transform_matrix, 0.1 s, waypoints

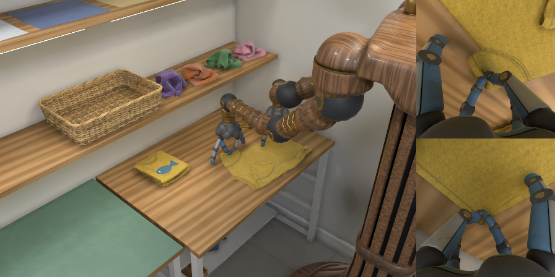R 677 -343 19, 0 0 -100, 100 1 0, 0, tips 0 -8 179, 116 0 177, 0 10 179, -115 0 177. L 763 -61 20, 1 0 -100, -100 -1 -1, 0, tips 0 8 179, 116 0 177, 0 -11 179, -116 0 177. Base. Camera -354 1166 1196, 60 -58 -55, -71 -70 -3
right matrix: -0.014 1.000 0.002 0.677 1.000 0.014 -0.002 -0.343 -0.002 0.002 -1.000 0.019; gripper: 0.000; thumb: 0.000 -0.008 0.179; index: 0.116 0.000 0.177; middle: 0.000 0.010 0.179; ring: -0.115 0.000 0.177
left matrix: 0.014 -1.000 0.006 0.763 -1.000 -0.014 0.002 -0.061 -0.002 -0.007 -1.000 0.020; gripper: 0.000; thumb: 0.000 0.008 0.179; index: 0.116 0.000 0.177; middle: 0.000 -0.011 0.179; ring: -0.116 0.000 0.177
base: 0.000 0.000 0.000

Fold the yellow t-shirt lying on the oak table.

right matrix: -0.014 1.000 -0.008 0.676 1.000 0.014 -0.005 -0.343 -0.005 -0.008 -1.000 0.017; thumb: 0.000 0.023 0.155; index: 0.115 0.000 0.177; middle: 0.000 -0.034 0.141
left matrix: 0.013 -1.000 0.018 0.762 -1.000 -0.013 0.006 -0.060 -0.005 -0.019 -1.000 0.016; gripper: 0.001; thumb: 0.000 -0.024 0.154; middle: 0.000 0.033 0.141
